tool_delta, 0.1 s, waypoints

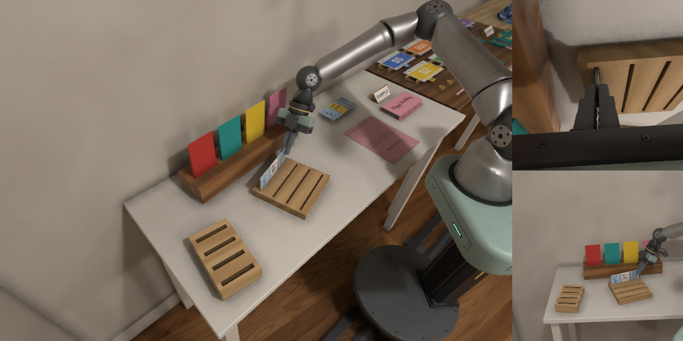R 90 659 712, -28 85 -45, 85 0 -52, 2. Base. Camera 726, 0 73 69, 100 1 0

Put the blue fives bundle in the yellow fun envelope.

R491500486500500500498 B500500500
